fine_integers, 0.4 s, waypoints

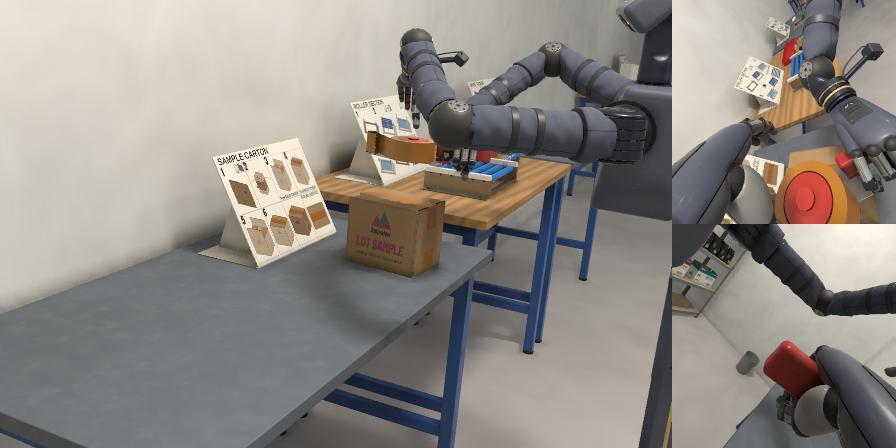R 431 55 1055, -15 48 -86, -35 79 50, 0, tips 14 48 119, 20 36 75, 5 35 76, -9 29 73, -30 60 90. L 556 88 1183, 5 -12 -99, -39 91 -13, 96, tips 15 27 114, 21 -120 115, 4 -121 117, -13 -121 112, -28 -117 93. Base. Camera -220 1860 1446, 47 -84 -27, -86 -50 7
43070,5494,105542,6009,-29205,-8025,0,1431,4785,11887,1999,3606,7544,469,3543,7573,-873,2940,7278,-2964,5954,9043,55604,8790,118288,-6216,30448,-2060,9600,1485,2675,11420,2121,-12037,11497,380,-12109,11659,-1269,-12135,11244,-2802,-11662,9274,0,0,0

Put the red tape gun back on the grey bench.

42922,5476,105705,6019,-29379,-7965,0,1385,6218,11322,1996,3516,6939,535,3422,6866,-947,2857,6687,-2949,5863,9121,55479,8659,118309,-6210,30444,-2055,9600,1503,2687,11408,2116,-11988,11439,387,-12128,11669,-1265,-12074,11278,-2854,-11752,9235,-13,-1,-4
